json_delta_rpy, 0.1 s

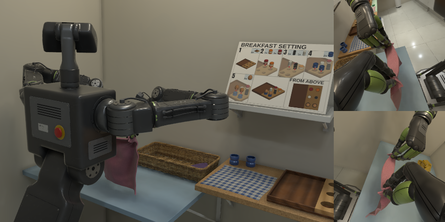R 318 -15 287, -32 6 -95, 16 99 1, 0, tips 15 37 124, 21 52 126, 5 51 127, -13 47 121, -28 49 109. L 322 120 286, -32 -8 -94, -20 98 -2, 0, tips 15 -35 125, 21 -51 126, 4 -48 126, -13 -47 122, -28 -49 110. Base. Camera -708 -872 707, 81 53 -23, 55 -83 2

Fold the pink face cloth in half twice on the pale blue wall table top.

{"right": {"position": {"x": -1.8, "y": 0.2, "z": 4.9}, "rotation": {"roll": 0.2, "pitch": 0.2, "yaw": 0.0}}, "left": {"position": {"x": -2.2, "y": 0.3, "z": 4.6}}}
